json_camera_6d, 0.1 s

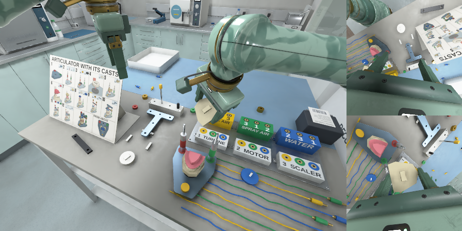R 95 -20 420, -3 44 90, -49 -79 37, 69. L -145 -129 390, 0 75 66, -48 -58 66, 82. Base. Head 0 42. Camera 514, 0 -74 -67
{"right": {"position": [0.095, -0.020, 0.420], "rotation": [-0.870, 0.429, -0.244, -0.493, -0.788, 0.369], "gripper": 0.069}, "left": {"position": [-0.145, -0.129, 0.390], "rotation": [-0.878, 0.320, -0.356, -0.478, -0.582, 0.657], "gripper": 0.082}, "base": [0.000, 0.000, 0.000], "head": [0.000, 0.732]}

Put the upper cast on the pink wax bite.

{"right": {"position": [0.087, -0.003, 0.417], "rotation": [-0.617, 0.681, -0.394, -0.786, -0.512, 0.347], "gripper": 0.059}, "left": {"position": [-0.145, -0.129, 0.390], "rotation": [-0.878, 0.319, -0.356, -0.478, -0.581, 0.659], "gripper": 0.082}, "base": [0.000, 0.000, 0.000], "head": [0.002, 0.734]}
